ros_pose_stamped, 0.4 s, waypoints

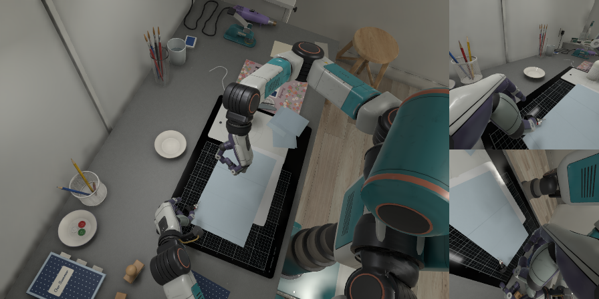R 426 -28 168, 42 46 -78, -91 22 -36, 0, tips 18 34 104, 19 62 104, 6 36 87, -9 32 78, -18 32 70. L 495 98 72, -26 -60 -76, -91 41 -2, 22, tips 15 -19 122, 15 -76 123, 6 -36 87, -9 -31 79, -19 -32 71. Camera 394 305 945, 6 -44 -89, -93 -34 11
right_pose: {position: {x: 0.4258, y: -0.0277, z: 0.1679}, orientation: {x: -0.624, y: 0.707, z: 0.035, w: 0.331}}
right_gripper: {position: 0.0000}
right_thumb: {thumb_x: 0.0177, thumb_y: 0.0342, thumb_z: 0.1036}
right_index: {index_x: 0.0187, index_y: 0.0615, index_z: 0.1045}
right_middle: {middle_x: 0.0061, middle_y: 0.0360, middle_z: 0.0865}
right_ring: {ring_x: -0.0087, ring_y: 0.0317, ring_z: 0.0784}
right_little: {little_x: -0.0182, little_y: 0.0324, little_z: 0.0701}
left_pose: {position: {x: 0.4954, y: 0.0981, z: 0.0718}, orientation: {x: 0.505, y: -0.790, z: 0.195, w: 0.289}}
left_gripper: {position: 0.0222}
left_thumb: {thumb_x: 0.0146, thumb_y: -0.0187, thumb_z: 0.1221}
left_index: {index_x: 0.0147, index_y: -0.0757, index_z: 0.1233}
left_middle: {middle_x: 0.0060, middle_y: -0.0361, middle_z: 0.0869}
left_ring: {ring_x: -0.0090, ring_y: -0.0313, ring_z: 0.0786}
left_little: {little_x: -0.0186, little_y: -0.0318, little_z: 0.0706}

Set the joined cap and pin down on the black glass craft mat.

right_pose: {position: {x: 0.4259, y: -0.0278, z: 0.1678}, orientation: {x: -0.624, y: 0.707, z: 0.035, w: 0.331}}
right_thumb: {thumb_x: 0.0176, thumb_y: 0.0337, thumb_z: 0.1040}
right_index: {index_x: 0.0188, index_y: 0.0613, index_z: 0.1043}
right_middle: {middle_x: 0.0061, middle_y: 0.0362, middle_z: 0.0858}
right_ring: {ring_x: -0.0090, ring_y: 0.0308, ring_z: 0.0780}
right_little: {little_x: -0.0178, little_y: 0.0323, little_z: 0.0708}
left_pose: {position: {x: 0.4907, y: 0.1012, z: 0.0482}, orientation: {x: 0.494, y: -0.799, z: 0.181, w: 0.290}}
left_thumb: {thumb_x: 0.0147, thumb_y: -0.0188, thumb_z: 0.1221}
left_index: {index_x: 0.0146, index_y: -0.0763, index_z: 0.1231}
left_middle: {middle_x: 0.0060, middle_y: -0.0359, middle_z: 0.0868}
left_ring: {ring_x: -0.0090, ring_y: -0.0312, ring_z: 0.0782}
left_little: {little_x: -0.0181, little_y: -0.0321, little_z: 0.0711}
